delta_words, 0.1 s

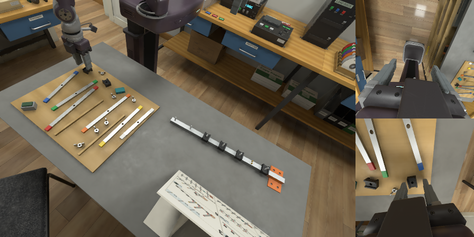R -341 543 631, 0 100 -1, -90 1 43, 43. L 305 271 789, 0 100 0, -55 0 -83, 94. Base. Camera 593, 13 81 57, 99 -16 0

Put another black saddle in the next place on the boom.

R right 0 L right 0 tipaway 0 B500500500
